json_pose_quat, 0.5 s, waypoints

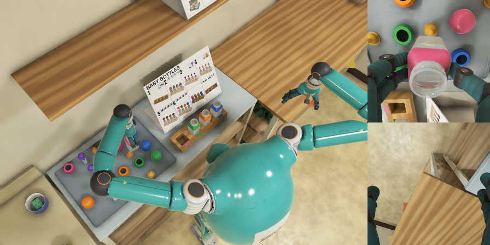R 150 -429 282, 0 0 -100, 75 66 0, 126, tips 0 -75 146, 12 74 147, -12 74 147. L 447 308 162, 0 0 -100, 100 9 -1, 45, tips 0 31 145, 12 -31 146, -12 -31 146. Base. Camera -221 445 1453, 41 -27 -87, -52 -85 2
{"right": {"position": [0.150, -0.429, 0.282], "rotation": [0.003, 0.412, 0.911, -0.001], "gripper": 0.126, "thumb": [0.000, -0.075, 0.146], "index": [0.012, 0.074, 0.147], "middle": [-0.012, 0.074, 0.147]}, "left": {"position": [0.447, 0.308, 0.162], "rotation": [0.001, -0.675, -0.738, 0.003], "gripper": 0.045, "thumb": [0.000, 0.031, 0.145], "index": [0.012, -0.031, 0.146], "middle": [-0.012, -0.031, 0.146]}, "base": [0.000, 0.000, 0.000]}

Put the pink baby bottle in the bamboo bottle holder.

{"right": {"position": [0.151, -0.429, 0.281]}, "left": {"position": [0.393, 0.123, 0.165], "rotation": [0.000, -0.643, -0.766, 0.008], "gripper": 0.030, "thumb": [0.000, 0.017, 0.141], "index": [0.012, -0.019, 0.144], "middle": [-0.012, -0.018, 0.143]}}
